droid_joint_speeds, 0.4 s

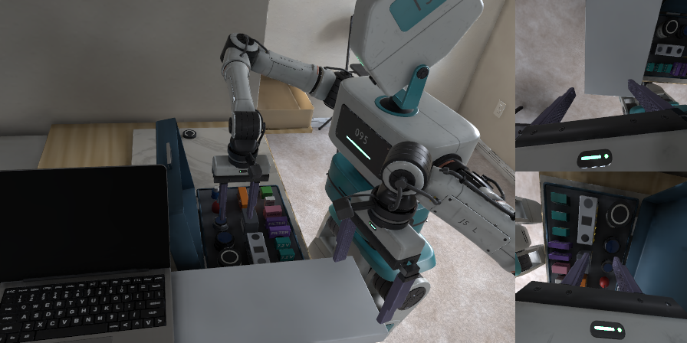R joints 109 23 -104 101 -74 80 -2, 429 -58 1001, 2 1 -100, 97 -22 1, 58. L joints 128 68 -96 113 116 -111 50, 350 320 1147, 0 0 -100, 0 -100 0, 128. Torso joints 383. Base. Camera 770 664 1749, -38 -70 -61, -91 40 10

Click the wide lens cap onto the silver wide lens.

[0.11, 0.77, -0.06, 0.75, -0.10, 0.04, -0.01, 0.54, 0.00, 0.00, 0.00, 0.00, 0.00, 0.00, 0.00, 0.00, 0.000, 0.000, 0.000, 0.000]
